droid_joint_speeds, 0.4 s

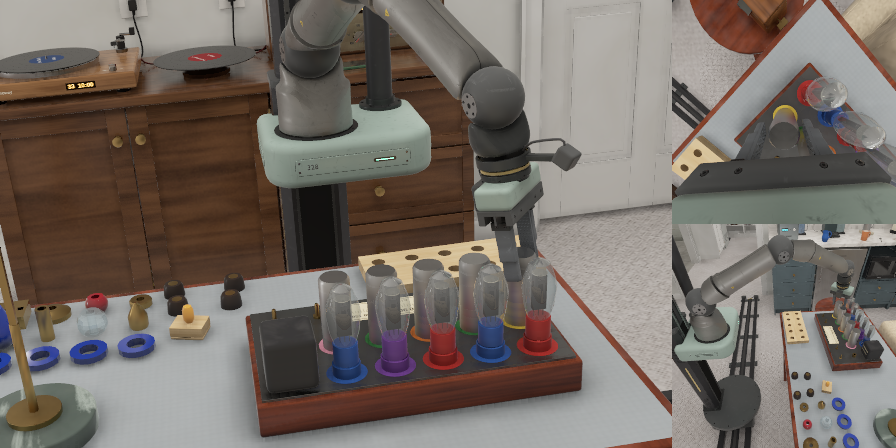R joints -6 56 15 61 -7 56 -33, 721 183 136, 11 14 -98, 77 -64 0, 52. Torso joints 509. Base. Camera 1767 -186 675, -91 11 -39, 15 99 -7

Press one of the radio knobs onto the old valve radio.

[0.18, -0.37, 0.01, 0.41, 0.03, 0.01, -0.06, 0.53, -0.001, 0.000, 0.000, 0.000]
